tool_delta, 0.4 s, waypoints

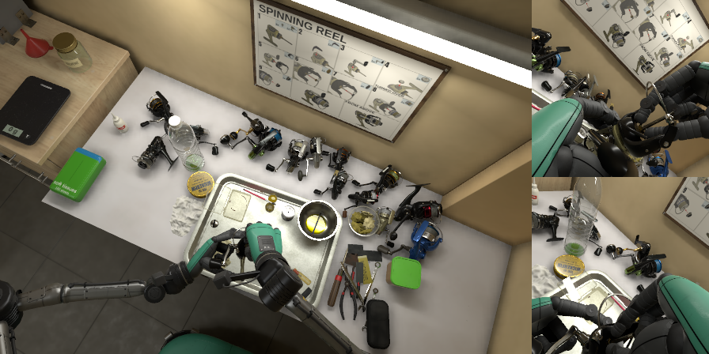R -41 822 147, -26 97 3, -4 -4 100, 0, tips 13 36 124, 16 57 125, 6 44 70, -10 41 63, -21 40 57. L -54 866 125, 99 5 -15, -15 1 -99, 81, tips 15 2 125, 23 -94 125, 5 -95 125, -10 -43 55, -22 -42 51. Base. Camera 1039, 0 93 36, 100 0 0

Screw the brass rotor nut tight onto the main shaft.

R499501499498499404502t501498500i500502500m500500501r500500501l500500500 L500500500500500500485t504457497i500526500m500518498r500500500l500500500 B500500500
